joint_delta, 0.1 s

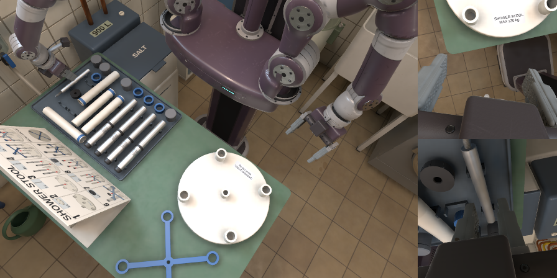R joints 39 63 16 70 -17 48 -25, 351 -488 63, -34 0 -94, -1 -100 0, 26. L joints 92 -9 38 136 44 32 -154, 139 340 239, 37 -15 -92, -37 -93 0, 94. Torso joints 826. Base. Camera 618 258 968, -39 -18 -90, -60 79 10

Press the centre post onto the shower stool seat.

R500499502503498497499500 B500500500
